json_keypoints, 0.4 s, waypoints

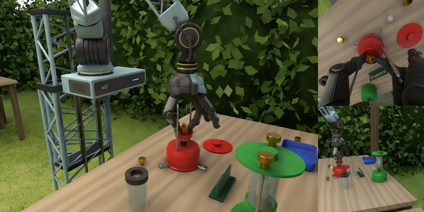R 564 -74 140, 0 0 -100, 60 80 0, 24, tips 0 -25 175, 30 107 171, 0 22 178, -30 104 171. Camera 876 -686 426, -53 79 -31, 83 56 0
{"arm": {"points": [564.2, -73.9, 260.3, 550.5, -91.3, 140.3, 576.8, -56.0, 140.2], "thumb": [0.0, -25.4, 175.4], "index": [30.3, 107.0, 170.6], "middle": [0.0, 22.0, 178.1], "ring": [-30.3, 104.4, 171.4]}}

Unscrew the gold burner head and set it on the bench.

{"arm": {"points": [564.4, -73.9, 259.8, 540.7, -82.0, 139.9, 587.0, -64.8, 139.8], "thumb": [0.0, -28.7, 175.3], "index": [30.3, 106.6, 171.7], "middle": [0.0, 24.3, 178.1], "ring": [-30.3, 105.3, 170.8]}}
